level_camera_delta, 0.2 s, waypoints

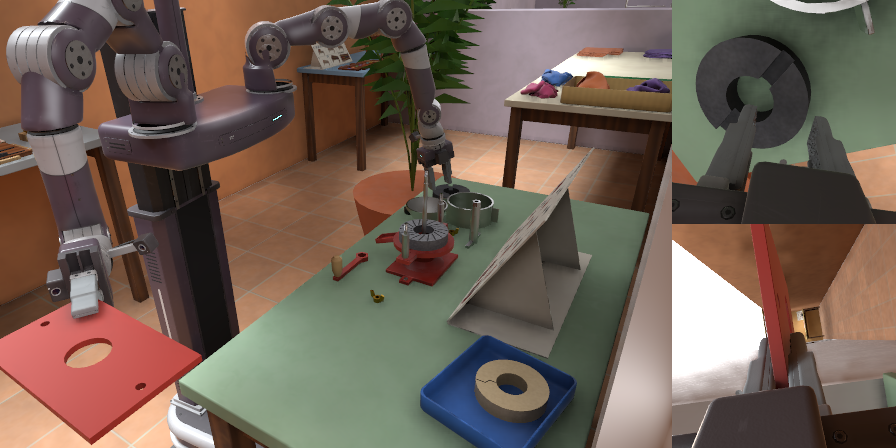R -319 354 489, 42 -1 -91, -1 100 -1, 12. L 289 562 1386, 20 98 7, -92 21 -34, 45. Base. Camera 622, -2 44 90, 100 4 0

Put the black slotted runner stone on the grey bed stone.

R500498500498500499488 L502519500500500500500 B500500500
